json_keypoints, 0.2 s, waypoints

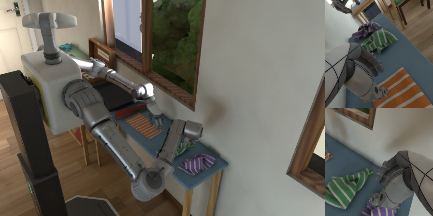R 546 -336 153, -9 33 -94, 97 26 0, 31, tips 15 27 134, 25 75 136, 7 74 135, -11 43 71. L 563 -27 58, 0 1 -100, -5 100 1, 34, tips 14 -25 134, 25 -76 135, 7 -76 135, -11 -43 72. Base. Camera -282 -1148 1137, 52 65 -56, 79 -61 3
{"right": {"points": [556.8, -375.5, 265.6, 521.3, -342.8, 152.9, 570.7, -329.4, 152.8], "thumb": [14.7, 27.0, 134.2], "index": [25.3, 74.8, 135.7], "middle": [6.7, 74.0, 134.9], "ring": [-10.7, 43.5, 71.3]}, "left": {"points": [562.7, -28.4, 178.4, 561.2, 0.3, 58.8, 564.0, -53.9, 58.1], "thumb": [14.5, -25.5, 134.0], "index": [25.4, -76.0, 135.3], "middle": [7.0, -76.0, 135.1], "ring": [-10.7, -43.5, 71.6]}, "base": [0.0, 0.0, 0.000]}

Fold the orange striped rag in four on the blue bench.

{"right": {"points": [556.8, -375.7, 265.6, 521.6, -342.9, 152.8, 570.4, -329.6, 152.8], "thumb": [14.6, 26.6, 133.6], "index": [25.3, 74.9, 135.7], "ring": [-10.8, 43.4, 71.4]}, "left": {"points": [562.9, -29.5, 175.5, 561.0, -0.7, 55.9, 564.3, -54.9, 55.1], "thumb": [14.7, -25.7, 134.1], "index": [25.4, -76.0, 135.2], "middle": [7.0, -75.7, 135.0], "ring": [-10.8, -43.5, 71.7]}, "base": [0.0, -0.1, 0.000]}
